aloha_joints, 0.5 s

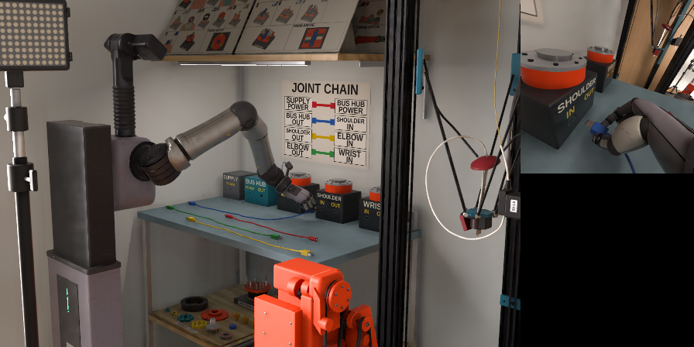R joints 127 25 20 98 69 60 -1, 596 -277 906, 60 -3 -80, -4 -100 0, 5, tips 13 28 104, 13 52 105, 5 38 53, -8 36 47. Torso joints 733. Base. Camera -1001 -1725 1401, 67 72 -17, 73 -68 0
[2.224, 0.437, 0.343, 1.706, 1.206, 1.042, -0.021, 0.06, 0.013, 0.028, 0.104, 0.013, 0.052, 0.105, 0.005, 0.038, 0.053, -0.008, 0.036, 0.047, 0.733, 0.000, 0.000, 0.000]

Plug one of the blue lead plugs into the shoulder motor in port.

[2.224, 0.437, 0.343, 1.706, 1.206, 1.042, -0.020, 0.00, 0.014, 0.037, 0.102, 0.014, 0.043, 0.102, 0.005, 0.038, 0.054, -0.008, 0.036, 0.048, 0.733, 0.000, 0.000, 0.000]
